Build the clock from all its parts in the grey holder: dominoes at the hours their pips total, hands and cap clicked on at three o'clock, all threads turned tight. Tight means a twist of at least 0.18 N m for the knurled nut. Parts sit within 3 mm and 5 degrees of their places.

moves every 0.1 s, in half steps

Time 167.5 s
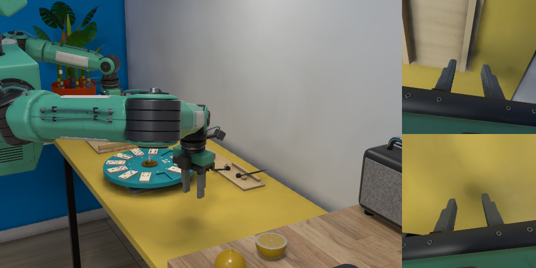C519 R498654566500600501579501439042e479572481 L415653734500600500454500589042e323583744

R525498396500426500500
R526498395499426499500
R525498393499426499500
R523500395499426499500
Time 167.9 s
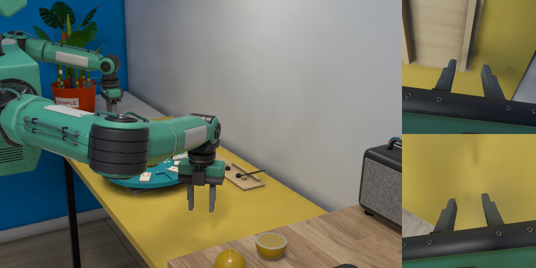C519 R503654544500600501599500488042e466579463 L415653734500600500454500589042e323584744

R523500395499424499500
R525500396499424499500
R525506396499424499500
R523516398499424499500
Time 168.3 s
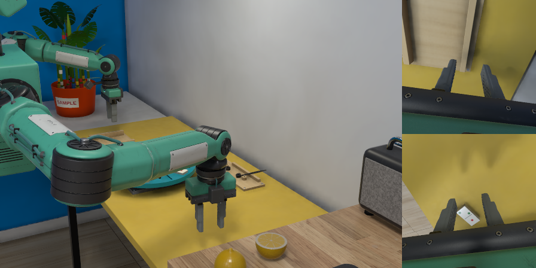C519 R508655521500600501591500542042e451586451 L415653734500600500454500589042e323584744

R521530409499428499500
R517540422499434499500
R513538443499448499500
R509528462500462500500
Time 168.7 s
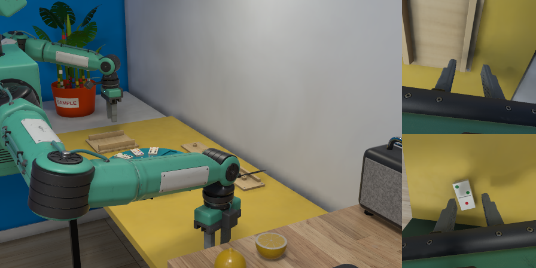C519 R512663507500600500565500576042e444590447 L415653734500600500454500589042e323584744

R502514480500480500500
hold
hold
hold
hold
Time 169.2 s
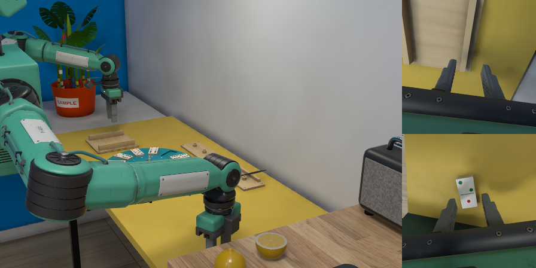C519 R512664505500600500560500580042e443590446 L415653734500600500454500589042e323584744

hold
R499498504
hold
hold
hold
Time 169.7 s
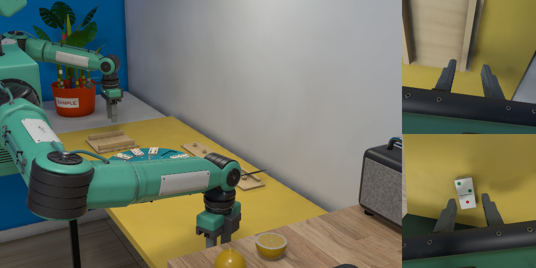C519 R512664505500600500560500580042e443590447 L415653734500600500454500589042e323584744

R494506497
R490514496500502500500
R490518496
R494518500
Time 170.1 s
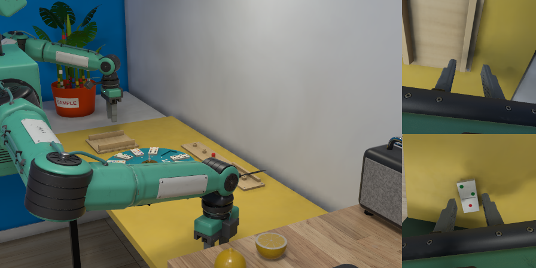C519 R511667505500600500561500579042e443590446 L415653734500600500454500589042e323584744

R497522500
R499522499
R499514499
hold
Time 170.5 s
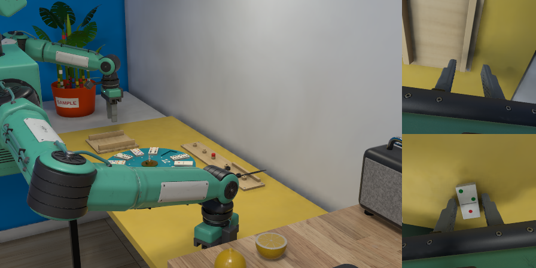C519 R511671505500600500561500579042e444590447 L415653734500600500454500589042e323584744

hold
hold
R497498500499500499474
hold
hold
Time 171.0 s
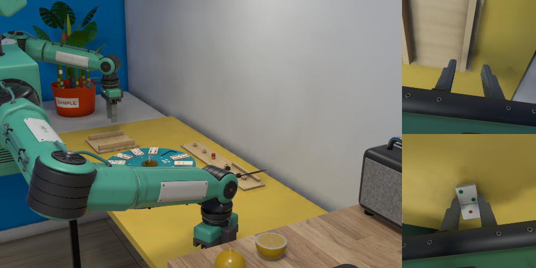C519 R511671505500600500561500579029e444590447 L415653734500600500454500589042e323584744

hold
R499490499
R500474500
R495460514500502500500
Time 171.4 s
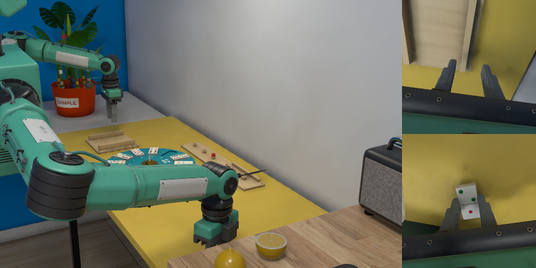C519 R511668505500600500561500579029e443590446 L415653734500600500454500589042e323584744

R484450540500506500500
R476444566500508500500
R469446584501510501500
R467458595501512501500
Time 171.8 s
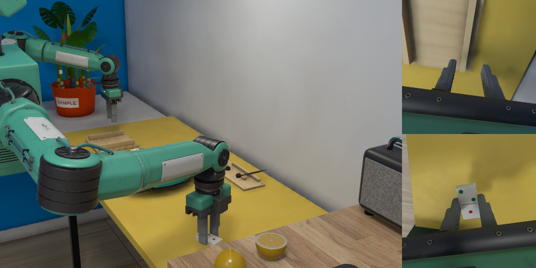C519 R506657520500600500566500575029e447588448 L415653734500600500454500589042e323584744

R464476601500512500500
R463490605500510500500e565470548
R463496605501510501500e572466558
R463496605501510501500e573466565
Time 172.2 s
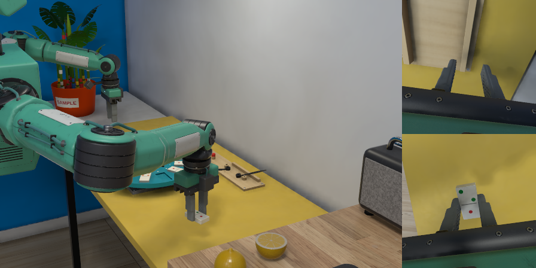C519 R499656542500600500572500569029e460583458 L415653734500600500454500589042e323583744

R461500604501510499500e572472572
R461498604501512499500e571474579
R461498604501512501500e570476586
R463498605501510501500e567478592
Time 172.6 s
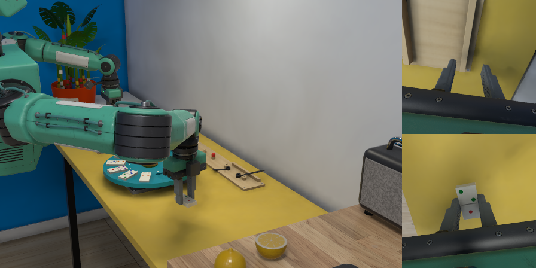C519 R492656562500600500577500564029e475577474 L415653734500600500454500589042e323584744

R463498605501510499500e563480599
R461500604501510499500e557484605
R461500604501512501500e552486611
R464498604501512501500e543490614
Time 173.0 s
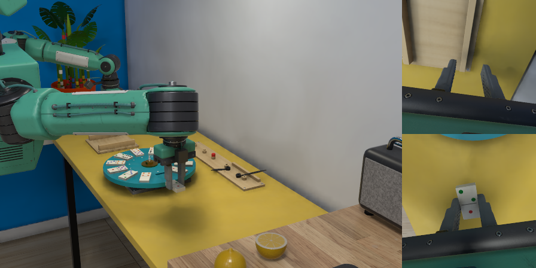C519 R483656588500600500583500556029e488573497 L415653734500600500454500589042e323583744

R464498604501510499500e536494615
R464500601501510499500e529498611
R464502595501510501500e521500611
R469510578501508501500
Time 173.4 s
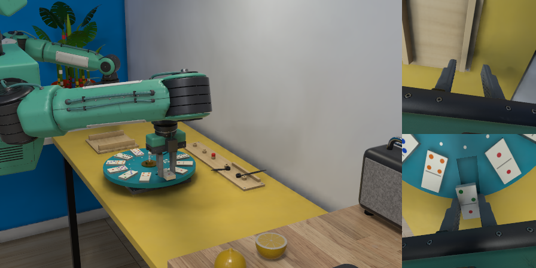C519 R476656609500600500586500550029e494572521 L415654734500600500454500589042e323583744

R479514557501506499500
R488512533501504499500
hold
hold
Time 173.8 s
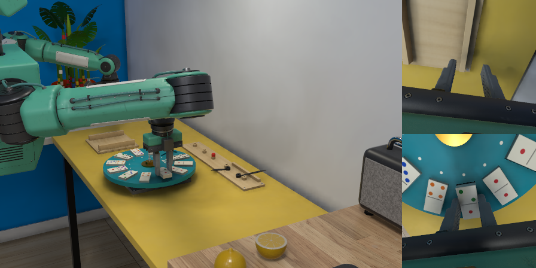C519 R474659615501600500588499548029e495573531 L415654734500600500454500589042e323583744

R500498497
hold
hold
hold
R500500494
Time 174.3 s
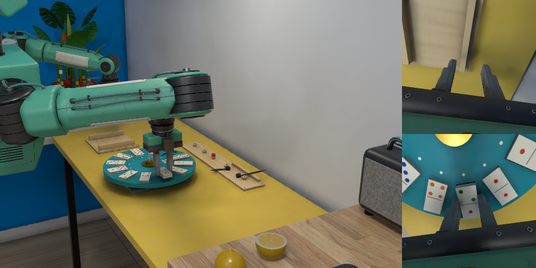C519 R474659615501600500588499548029e495573531 L415654734500600500454500589042e323583744

hold
R500498494
hold
hold
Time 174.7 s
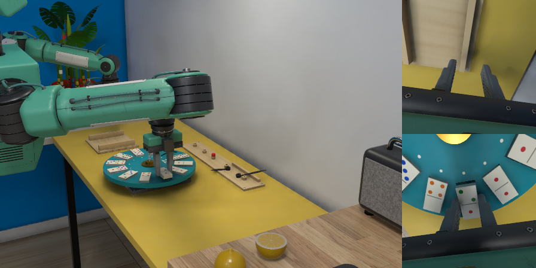C519 R474659615501600500588499548029e495573530 L415654734500600500454500589042e323583744

R499502499
R499506499500502500500
R499508499
R499508499
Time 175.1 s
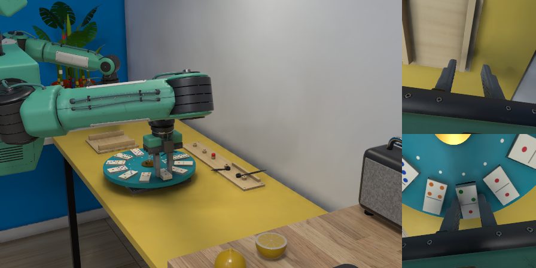C519 R474660615501600500588499548029e495574531 L415654734500600500454500589042e323583744

R500506497
R499504496
hold
hold
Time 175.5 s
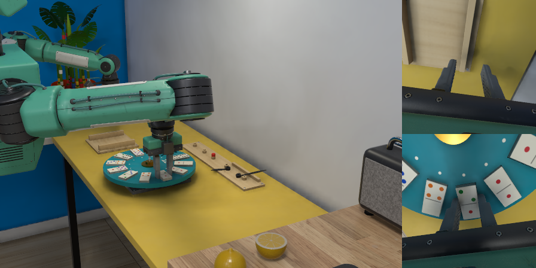C519 R474661615501600500588499548029e495575531 L415654734500600500454500589042e323583744

hold
R500498497500500500513
hold
hold
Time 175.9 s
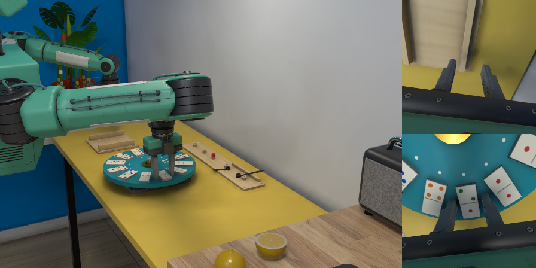C519 R474661615501600500588499548042e495575531 L415654734500600500454500589042e323583744

hold
R499490499
R499474499
R512466487500502500500
R535468467500506500500
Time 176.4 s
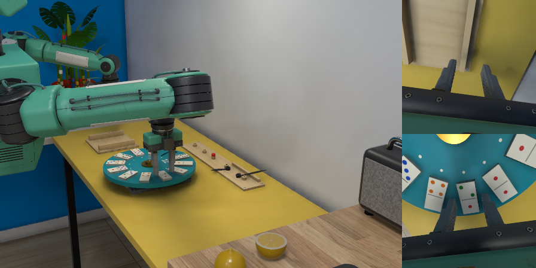C519 R475657614501600500588499547042e495573529 L415654734500600500454500589042e323583744

R558476448500510500500e492486437
R574488435500514500500
R581494430500514500500
R579498429500514500500
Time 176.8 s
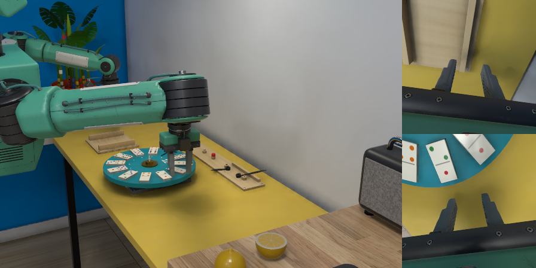C519 R489654602501600500592500539042e493572513 L415653734500600500454500589042e323584744

R579498429500514500500
R582500429500514500500e483506440
R581500430500514500500e483504448
R581498430500514497500e484506454
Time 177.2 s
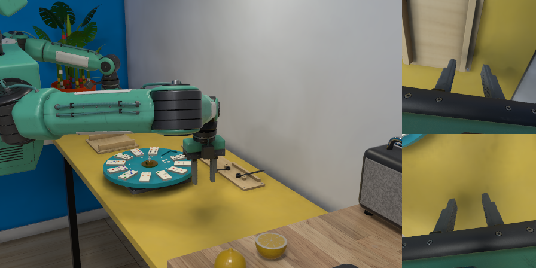C519 R507654587500600500596500529042e489573500 L415653734500600500454500589042e323583744

R579498429500514497500e484506459
R581498430500514500500
R581498430500512500500
R581498430500512500500
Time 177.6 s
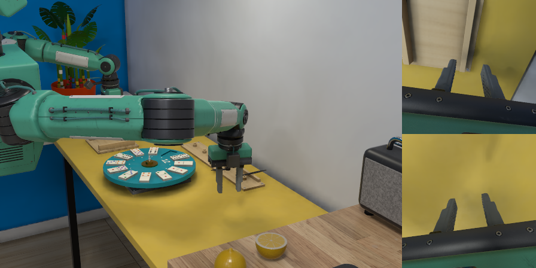C519 R524654572500600500598500520042e485575491 L415653734500600500454500589042e323584744

R579498429499514499500
R579498429499514499500
R579498432499514499500e497504494
R579498432500514500500e501504501
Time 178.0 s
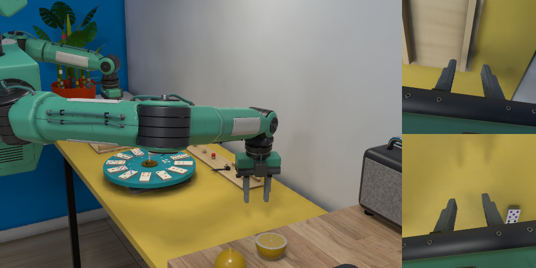C519 R541654557500600500600500510042e484577488 L415653734500600500454500589042e323583744

R579502432501514499500e506506508
R579512432500514497500e507512513
R575524436499514499500e512518522
R565536444500512500500e515522528
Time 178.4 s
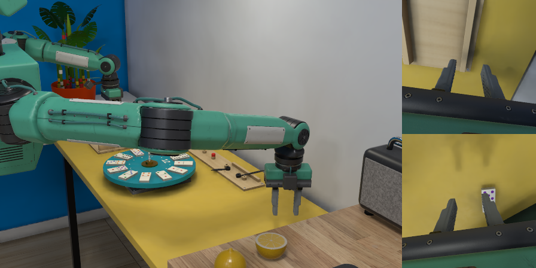C519 R558657543500600500600500499042e485579490 L415653734500600500454500589042e323583744

R551540455500510500500
R535534467499508499500
R519520483
R507506493500502497500
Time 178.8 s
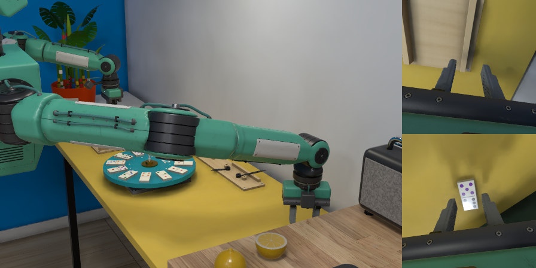C519 R566664535499600500600501493042e487583494 L415653734500600500454500589042e323583744

hold
hold
hold
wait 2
R496498501
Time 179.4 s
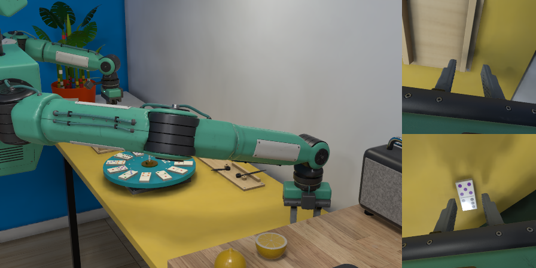C519 R566664535500600500600500493042e487583493 L415653734500600500454500589042e323583744

hold
hold
hold
R483478512
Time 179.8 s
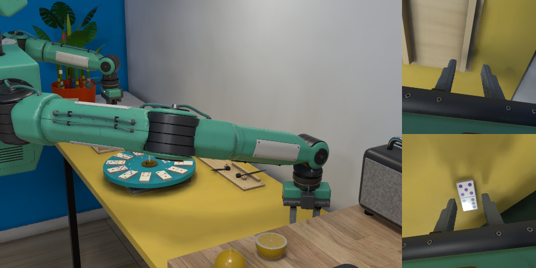C519 R566664535500600500600500493042e487583493 L415653734500600500454500589042e323583744

R467454523
R448432534
R437420539
R433416544
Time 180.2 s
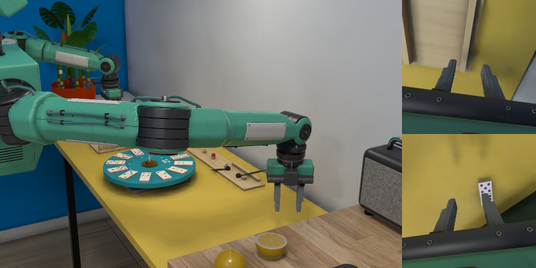C519 R555649543501600500600499493042e484578487 L415653734500600500454500589042e323583744

R430420547
R422434552500500503500e490470490
R415452557e493472496
R408474561
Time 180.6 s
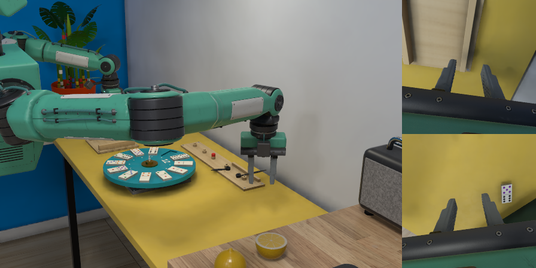C519 R539637555501600500600499493042e481571484 L415653734500600500454500589042e323583744

R405490564
R405498564
R404498566
R402498564e512488525
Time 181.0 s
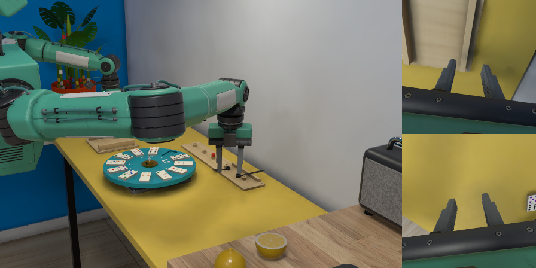C519 R519637569500600500600499493042e481570485 L415653734500600500454500589042e323583744

R404500563e515484534
R408502561
R416506555
R434512542
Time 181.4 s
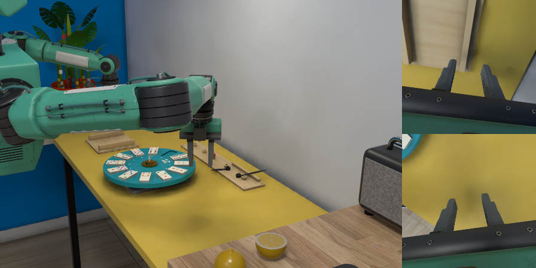C519 R500638581501600500600499493042e484567491 L415653734500600500454500589042e323583744

R455516529
R478510515
hold
hold
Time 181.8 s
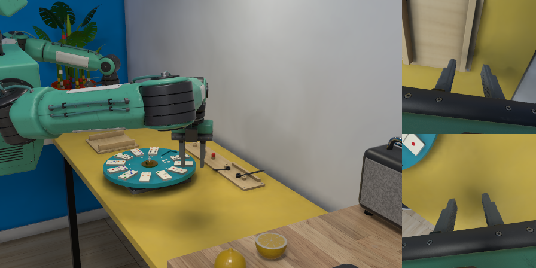C519 R497640585500600500600500493042e485568494 L415654734500600500454500589042e323583744

hold
hold
hold
R500500497
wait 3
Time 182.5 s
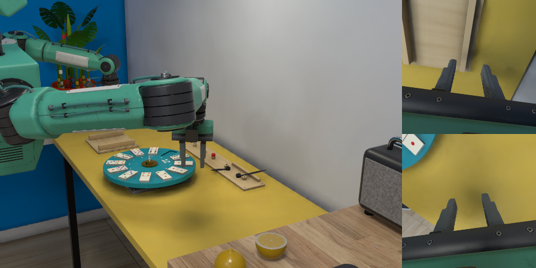C519 R497640584500600500600500493042e485568494 L415653734500600500454500589042e323583744

R519494483
R543492467e490500479
R568494449e487506471
R582496440e487510471
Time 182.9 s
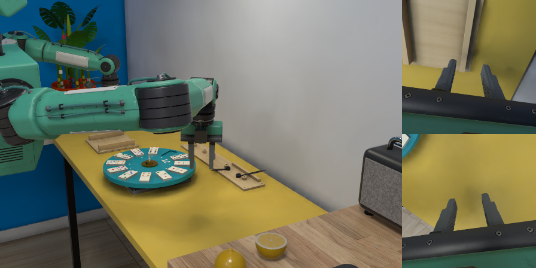C519 R505639578500600500600500493042e483568490 L415653734500600500454500589042e323583744

R592498436e487510471
R592498436
R591498435
R591498435
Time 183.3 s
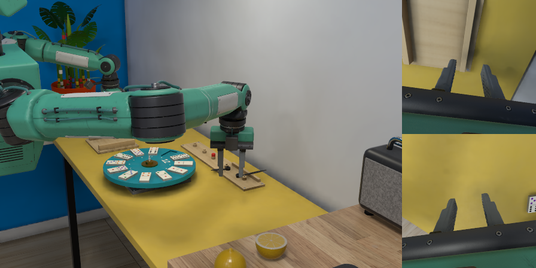C519 R525639565499600500600501493042e481571484 L415653734500600500454500589042e323583744

R592502436
R591506437e504502507
R586522439
R582538443
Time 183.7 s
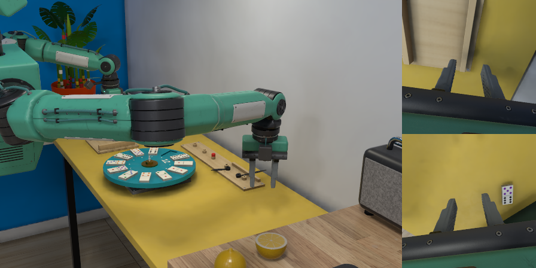C519 R544641551499600500600501493042e481572484 L415653734500600500454500589042e323583744

R574558446
R568570452
R563574455
R557570461
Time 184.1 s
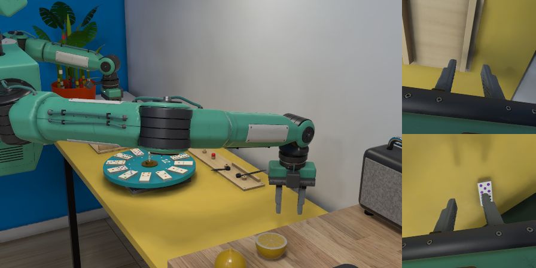C519 R559655540499600500600501493042e485579489 L415653734500600500454500589042e323583744

R543554469
R531538480
R515518490
R503506497
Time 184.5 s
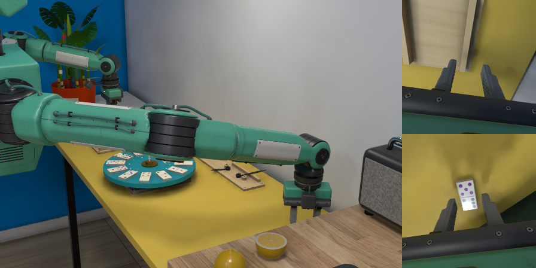C519 R566664535499600500600501493042e487584494 L415653734500600500454500589042e323583744

hold
hold
hold
hold
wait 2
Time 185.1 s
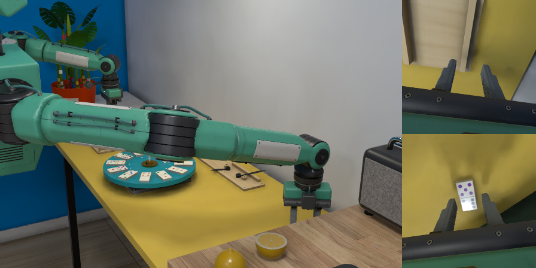C519 R566664535500600500600500493042e487584494 L415653734500600500454500589042e323583744

R482476513
R464454523
R448432534e485464475
R437420539e485458478
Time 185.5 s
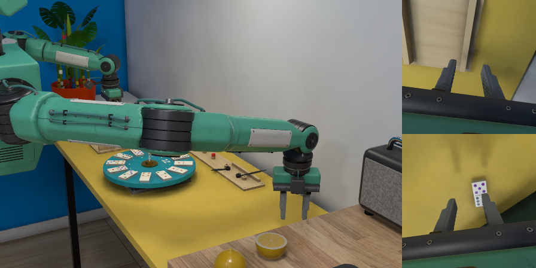C519 R559654541500600500600500493042e485580489 L415653734500600500454500589042e323583744

R433416547
R430420547
R423432551
R413452555
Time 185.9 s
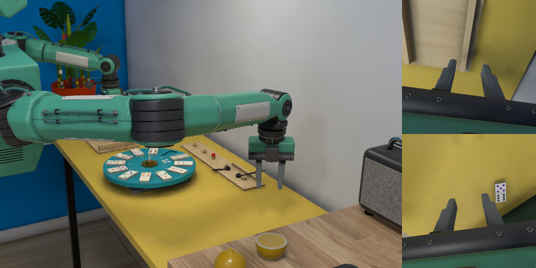C519 R543639551500600500600500493042e481572484 L415653734500600500454500589042e323584744

R408474561
R404490566
R404498566e506490511
R404498566e509482520
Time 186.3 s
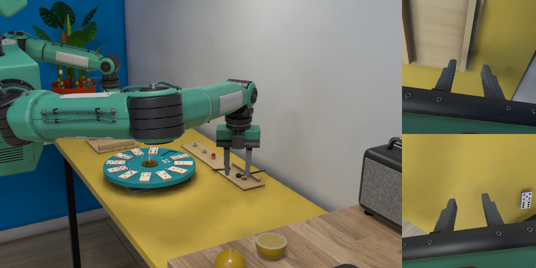C519 R524637565501600500600499493042e480570484 L415653734500600500454500589042e323584744

R402498564
R404500563
R408504561
R415508557
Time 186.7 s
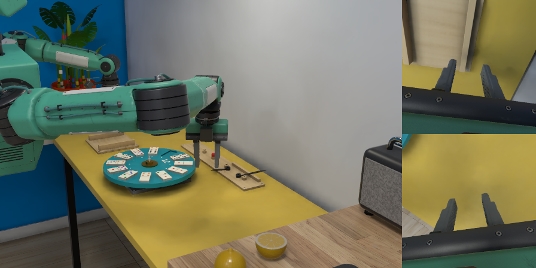C519 R504637579501600500600499493042e483568489 L415653734500600500454500589042e323583744

R433512544
R455514529e512494528
R478510515
hold
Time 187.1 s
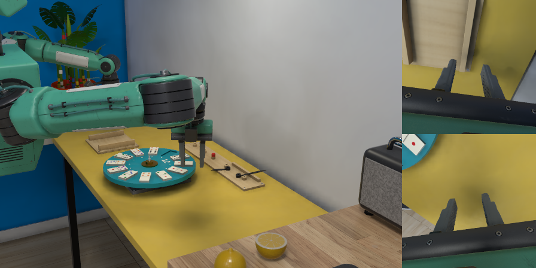C519 R496640585500600500600500493042e485567495 L415654734500600500454500589042e323583744

hold
hold
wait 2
R500498497
hold
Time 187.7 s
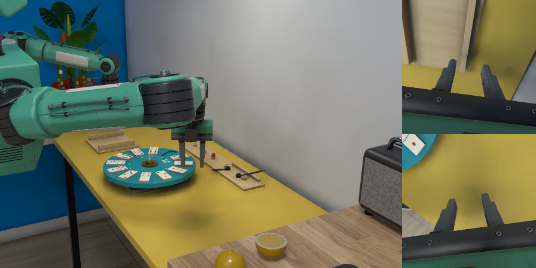C519 R496640585500600500600500493042e485567494 L415653734500600500454500589042e323583744

R500500497
hold
hold
R519494483
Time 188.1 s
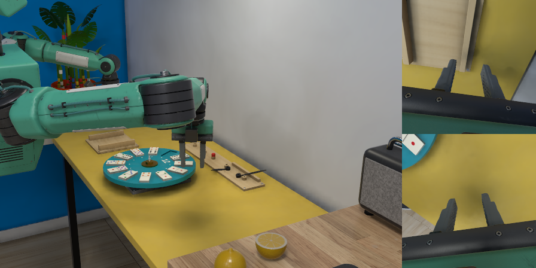C519 R497640584500600500600500493042e485567494 L415653734500600500454500589042e323583744

R543492467
R567492451
R584496439
R592498436e488508475
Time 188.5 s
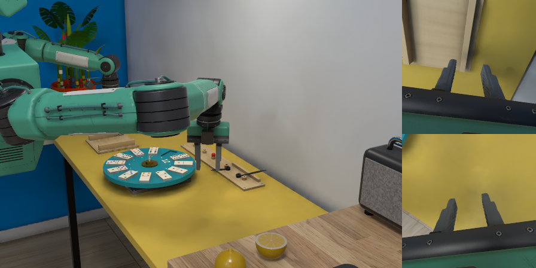C519 R510639575500600500600500493042e482569488 L415653734500600500454500589042e323583744

R592500436e490506479
R592498436e494510486
R591498435e497510492
R591500435e500508497
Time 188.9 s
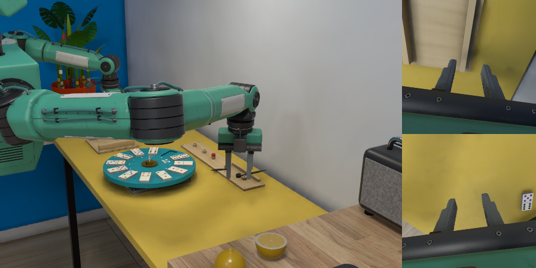C519 R529639561499600500600501493042e481571484 L415653734500600500454500589042e323583744

R589506436e504510504
R586520439e509514511
R582538443e513518518
R577558449e519524526
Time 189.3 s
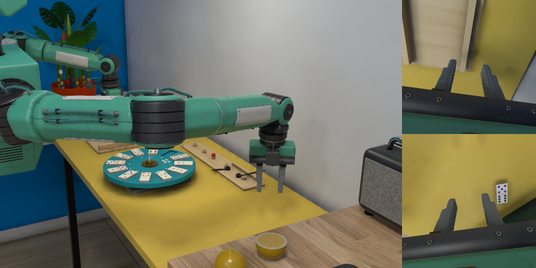C519 R548643548499600500600501493042e482574485 L415653734500600500454500589042e323583744

R570570453e520530531
R561574456e520530534
R557570461
R545556468
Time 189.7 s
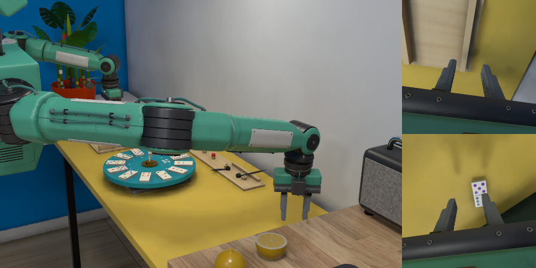C519 R562658538499600500600501493042e486580491 L415653734500600500454500589042e323583744

R532540478
R515520490
R503504497
hold
